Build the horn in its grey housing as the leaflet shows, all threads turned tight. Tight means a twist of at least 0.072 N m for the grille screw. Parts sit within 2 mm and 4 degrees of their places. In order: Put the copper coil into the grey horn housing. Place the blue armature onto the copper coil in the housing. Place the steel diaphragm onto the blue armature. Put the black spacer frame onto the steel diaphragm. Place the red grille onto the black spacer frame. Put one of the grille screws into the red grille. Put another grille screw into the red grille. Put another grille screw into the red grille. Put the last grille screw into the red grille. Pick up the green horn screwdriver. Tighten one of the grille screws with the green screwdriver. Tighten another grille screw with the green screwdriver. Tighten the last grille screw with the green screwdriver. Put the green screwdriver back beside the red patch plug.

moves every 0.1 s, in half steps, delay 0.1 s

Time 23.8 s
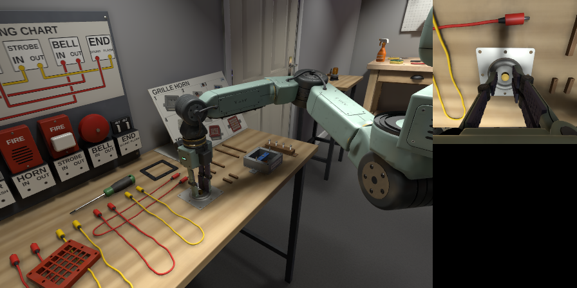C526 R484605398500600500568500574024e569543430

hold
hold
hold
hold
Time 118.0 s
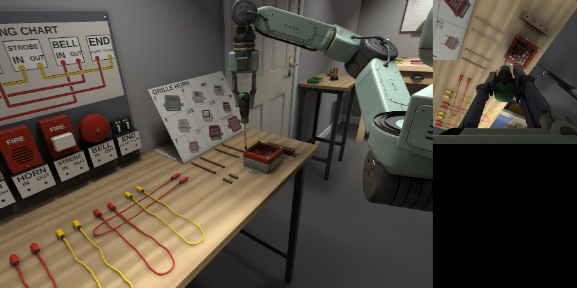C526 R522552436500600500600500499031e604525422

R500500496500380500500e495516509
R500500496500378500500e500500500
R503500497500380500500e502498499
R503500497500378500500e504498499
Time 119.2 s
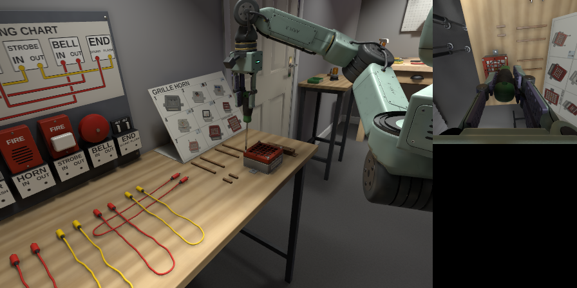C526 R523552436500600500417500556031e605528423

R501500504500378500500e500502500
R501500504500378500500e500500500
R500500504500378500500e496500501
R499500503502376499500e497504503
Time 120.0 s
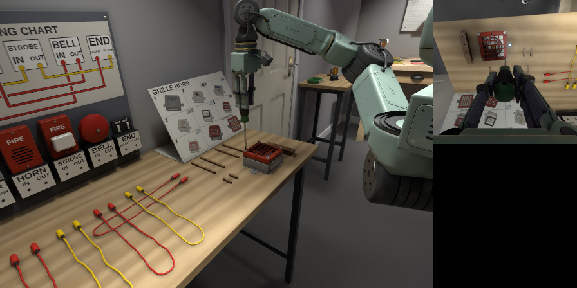C526 R523552437499600500431499427031e605528424

R501506502
hold
hold
R502506499501548497500e509476486
R501506497501596497500
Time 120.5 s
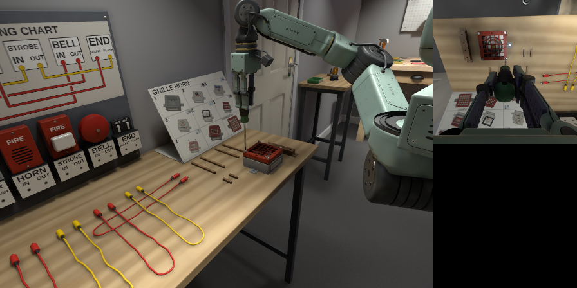C526 R523552437499600499424499435031e605527423

R503506497501620497500
R501506497501624497500e509468479
R501506497499626498500e507476484
R499506498499624498500e500492496
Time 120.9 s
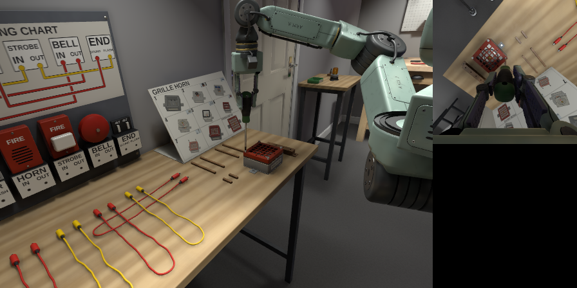C526 R523552436499600500401499513031e607520418

R499506498501624497500e500500500
R497508499501622497500e497500499
R497508499499626498500e496502501
R497506499499622498500e498506505
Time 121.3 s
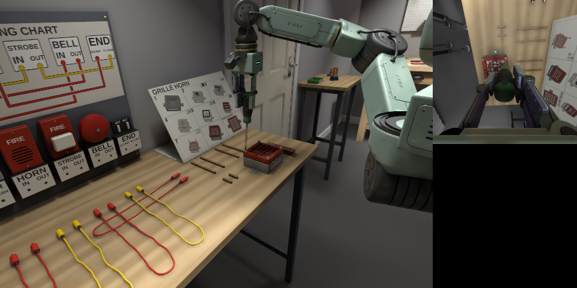C526 R523552435499600500445500584031e607520418

R497506499499624498500e498498501
R496506500501624497500e498500501
R496506501499626498500e496500501
R497506503499624498500e496500501
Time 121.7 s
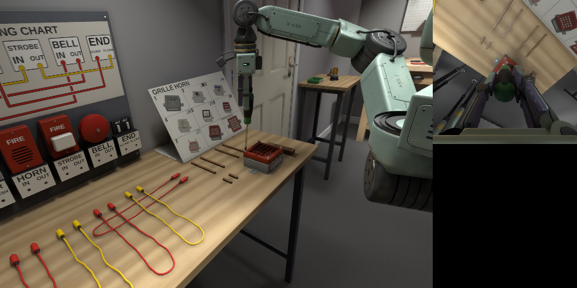C526 R522552435500600500528500596031e606520419

R497506503500622500500e497504503
R497506503502624499500e497500499
R497506503501624497500e499498498
R500506504502624499500e499504503
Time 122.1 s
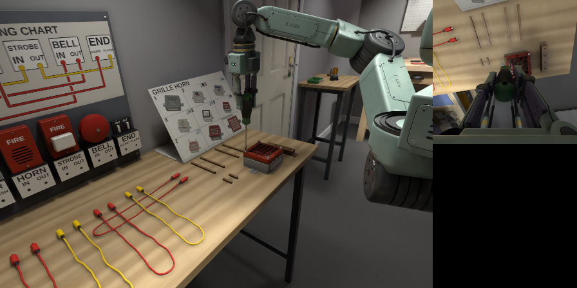C526 R522552436500600500594500533031e606519418

R500506504502622499500e502500499
R500506506502624499500e502500499
R502506506502626499500e501504502
R502506506502618499500e502500499
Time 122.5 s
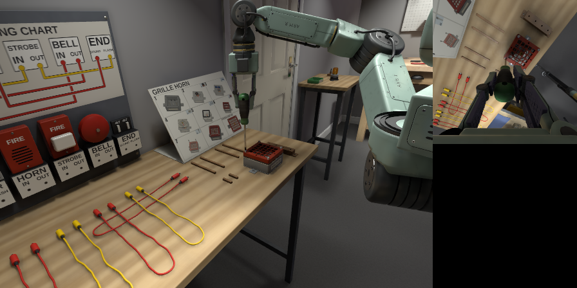C526 R522552436500600500587500451031e606520419

R501500504502574499500
R501496502501526497500
R500496500502460499500
R499496498502410499500
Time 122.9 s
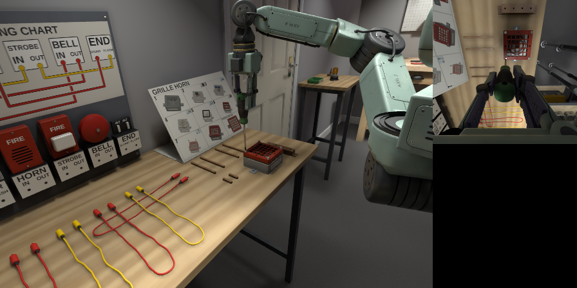C526 R522552437500600500581500441031e606520419

R499500498500386500500e491532521
R499500496500380500500
R499500496500380500500
R500500496500376500500e496518510
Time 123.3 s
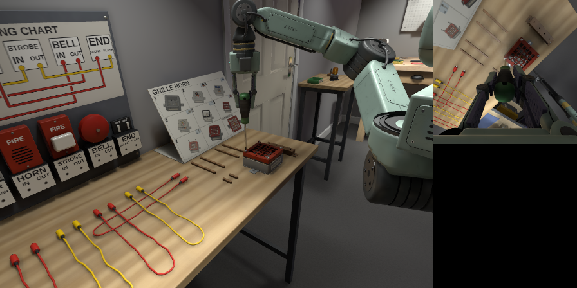C526 R522552436500600500598500519031e603527423

R501500497500378500500e501502502
R503498497500378500500e504498499
R503500497500378500500e504498499
R504500499500378500500e503504501
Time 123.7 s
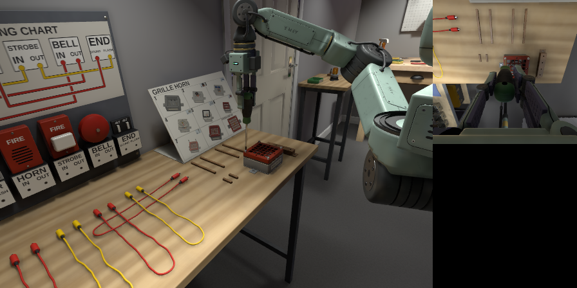C526 R522552436500600500549500587031e604528423

R504500499500378500500e504500499
R504500499500380500500e502502499
R503500501500380500500e502500499
R503500501500380500500e505494496
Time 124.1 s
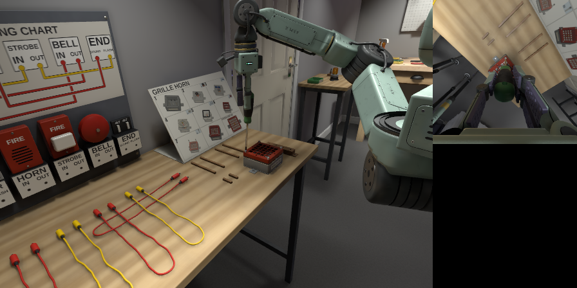C526 R523552435500600500466500594031e604528423

R503500503500380500500e502498499
R503500503500380500500e502498499
R503500503500376500500e501504502
R503500503502378499500e500502500
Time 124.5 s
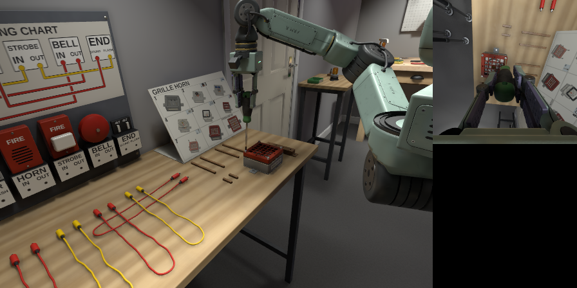C526 R523552436499600499407500537031e605528423

R501500504502378499500e499498498
R500500504501380497500e496502501
R499500503501380497500e497494499
R499500503500388500500
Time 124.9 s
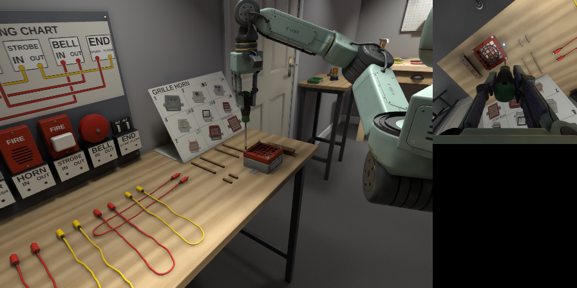C526 R523552437500600500411500454031e605528423

R499504503500424500500e496512506
R499508503
R500506500
hold
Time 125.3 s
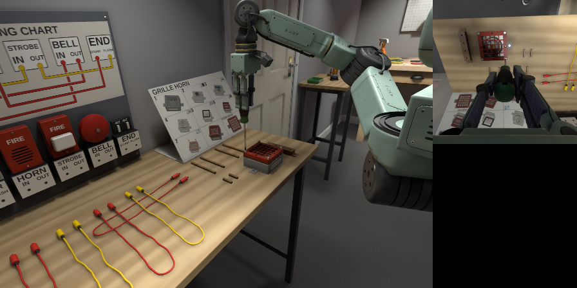C526 R523552437499600499431499427031e604530424

R501504502501500497500
R501504502
hold
R502504499501510497500
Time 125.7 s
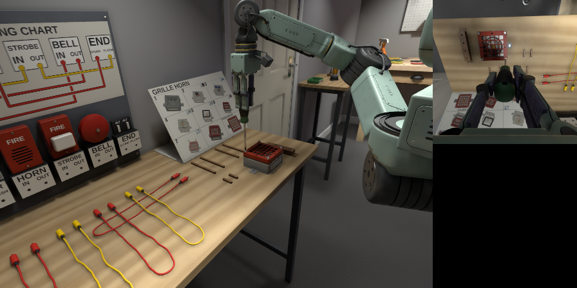C526 R523552437499600499432499427031e604530424

R502504499501548497500
R502504499501592497500
R502504499501618497500
R501504497501622497500e515448468
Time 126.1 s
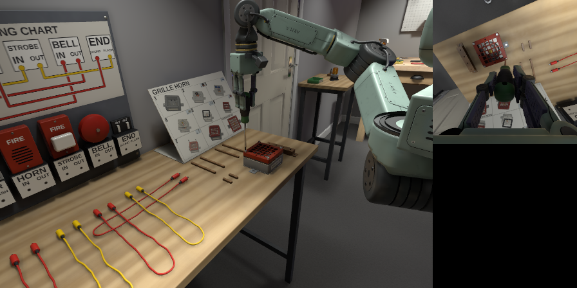C526 R523553436499600499402499482031e606525421

R501504497501624497500e511464478
R501504497501622497500e504484490
R499504498501624497500e499496498
R499506498501626497500e497498499
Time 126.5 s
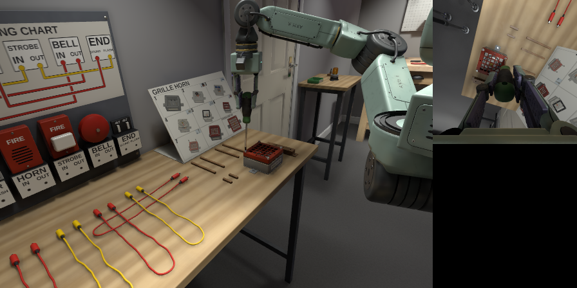C526 R523553436499600500415499552031e607520418

R497506499501626497500e497496497
R497506499499624498500e496498500
R498506501499622498500e495504504
R498506501499624498500e497496499
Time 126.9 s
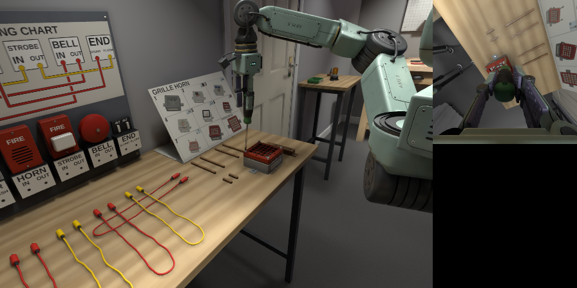C526 R523553435499600500485500599031e607520418

R496506501499622498500e496498500
R496506501499622498500e495504504
R496506501501624497500e495504504
R497506503499622498500e497502503
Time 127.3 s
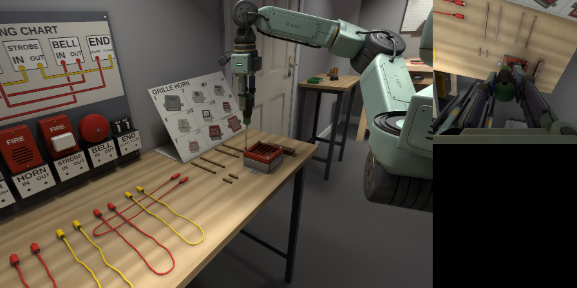C526 R522553436500600500564500577031e606520419

R498506505499626498500e498500501
R500506504499624498500e499498498
R500506504501624497500e501504502
R501506504501622497500e502500499
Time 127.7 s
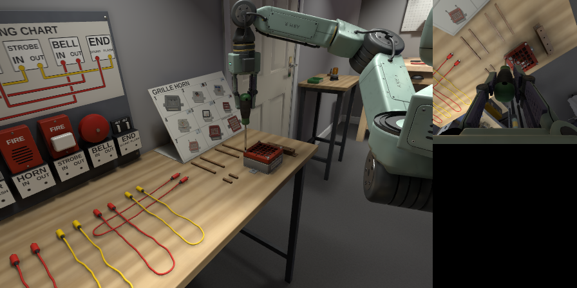C526 R522553436500600500600500501031e606520419

R501506504501624497500e502500499
R501504504502614499500e501508504
R501500504499576498500
R501496504499524498500e496508506
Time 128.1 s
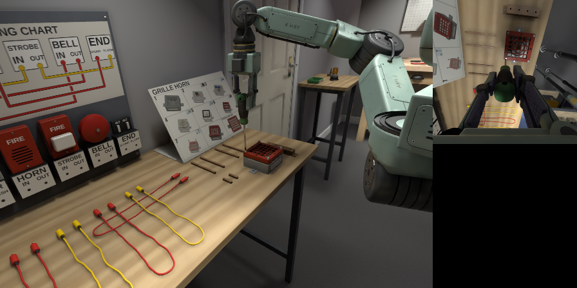C526 R522553437500600500575500434031e605521419

R500496500502460499500
R499496498502410499500e493522514
R499500496500386500500
R499500496500380500500
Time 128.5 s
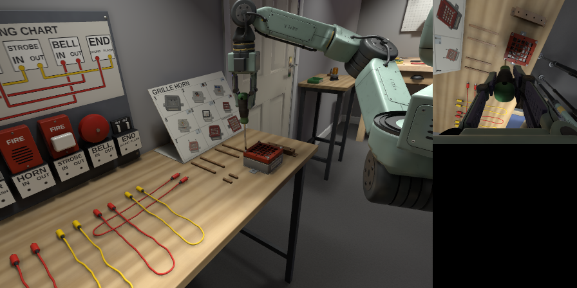C526 R522552437500600500597500478031e604525422

R500500496500380500500e496518510
R500500496500378500500e499506503
R501500497500378500500e502500499
R501500497500380500500e502498499
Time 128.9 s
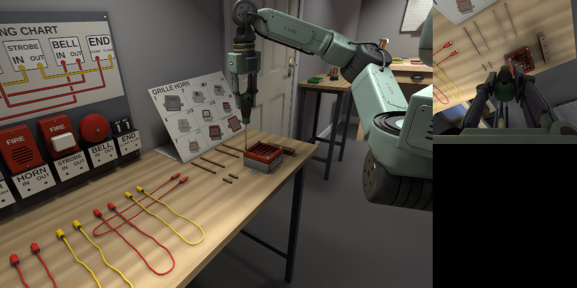C526 R522552436500600500581500558031e603528423

R503500497500378500500e503502501
R503500497500378500500e504498499
R504500499500378500500e503504501
R504500500499380498500e502500499
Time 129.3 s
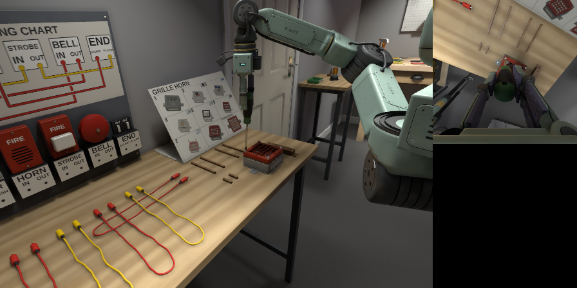C526 R522552435500600500509500600031e604528423

R504500500500378500500e502500499
R505500502499378498500e502500499
R503500503499378498500e503494497
R503500503501380497500e502498499
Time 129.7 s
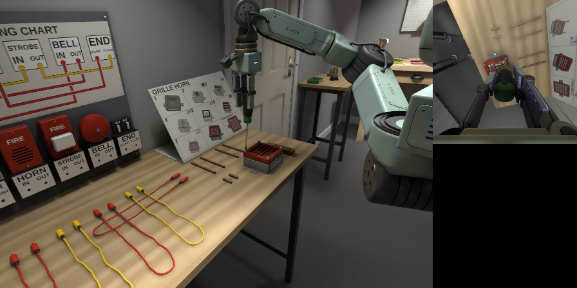C526 R523552436500600499424500564031e605528423

R503500503502378499500e502500499
R503500503502378499500e501498497
R501500504499378498500e498502501
R500500504501378497500e497496499
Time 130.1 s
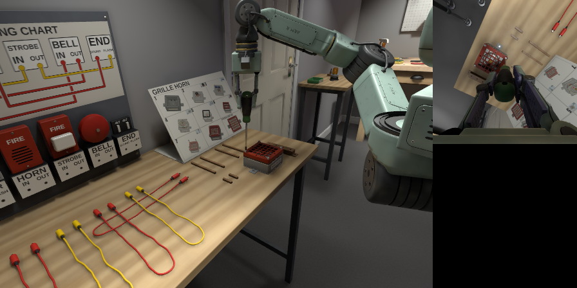C526 R523552436500600500400500495031e605528423

R499500503501378497500e496502501
R499502503500386500500e499496498
R499506503500426500500
R499508503
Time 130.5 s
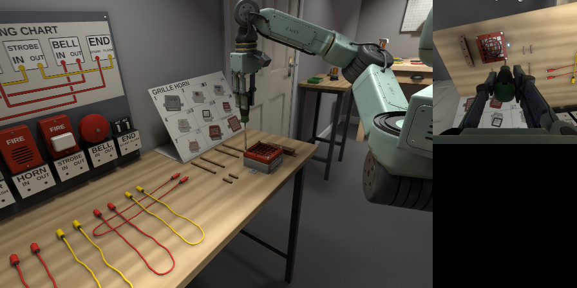C526 R523552437500600500430500429031e605528423

R500510500
R500510500499500498500
hold
hold
R500510500499548498500e510482487
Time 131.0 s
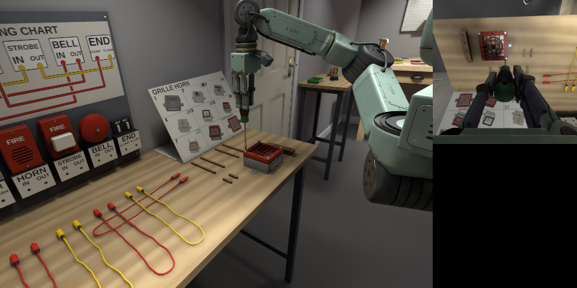C526 R523552437500600500432500427031e605528423

R502510499499596498500e516462476
R501510497499622498500e519454471
R501508497501624497500e509468479
R501508497501624497500e504484488
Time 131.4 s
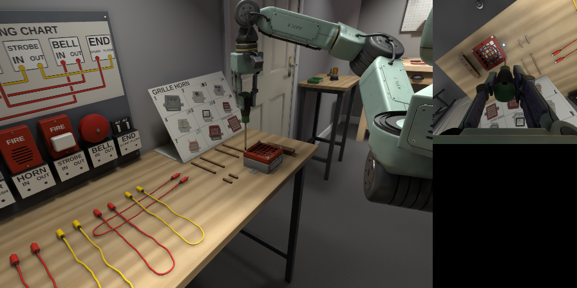C526 R523552436499600500400499492031e607521419

R499508498501624497500e499498498
R499508498499626498500e498498501
R497508499499626496500e497496499
R497508499499622498500e496500501
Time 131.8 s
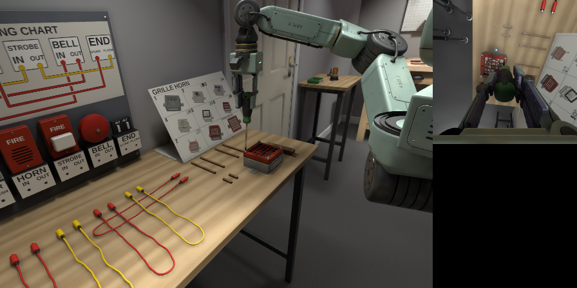C526 R523552435499600500429499570031e607520418

R497508499499624498500e496506506
R498508501499626498500e498500501
R496508501499624498500e496500501
R496508501499626498500e494502502
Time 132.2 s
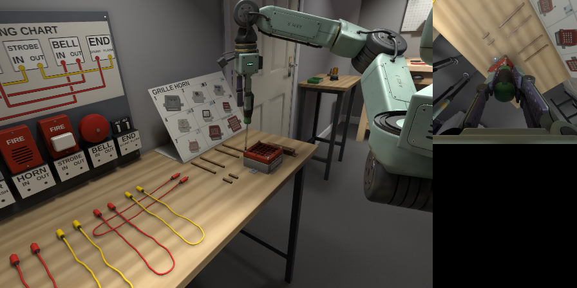C526 R522552435499600500506500600031e607520418

R496508501499626498500e496500501
R497508503499624498500e495506504
R497508503499626498500e496500501
R498508505499622498500e498500501
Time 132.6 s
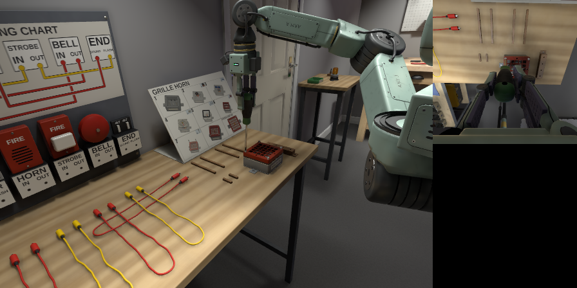C526 R522552436500600500579500561031e606520419

R500508504499624498500e499506503
R500508504499626498500e500502500
R500508504499624498500e502500499
R501508504500622500500e501506504
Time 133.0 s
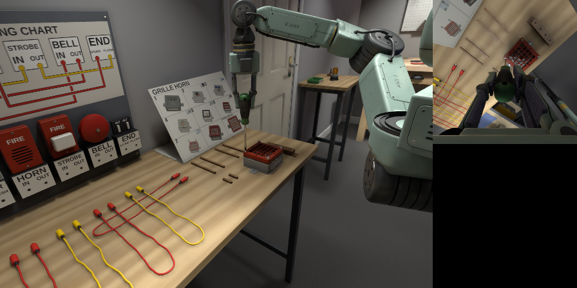C526 R522552436500600500598500479031e606519418

R501508504500616500500e503502501
R501504504499576498500e503496497
R501498502499524498500
R500496500502460499500
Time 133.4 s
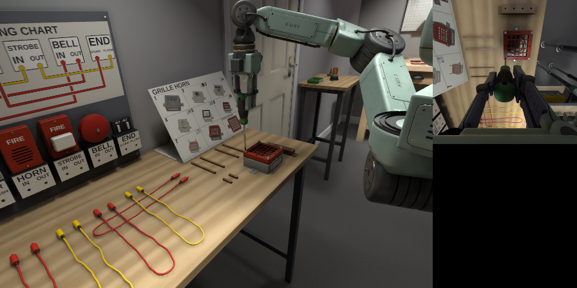C526 R522553437500600499576500435031e606519418

R499496498502410499500
R499500496500384500500e491532521
R497500497500378500500
R499500496500378500500
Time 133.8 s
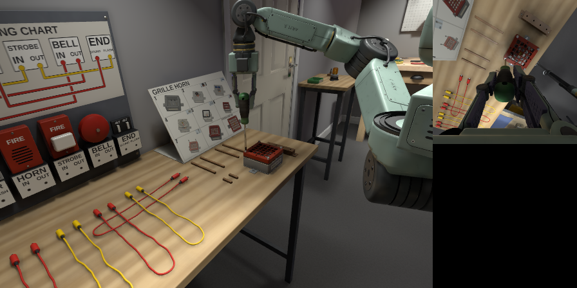C526 R522552436500600500600500499031e604525422

R500500496500380500500e496518510
R502502495500376500500e503504501
R503500497500378500500e504498499
R503500497500378500500e503496497
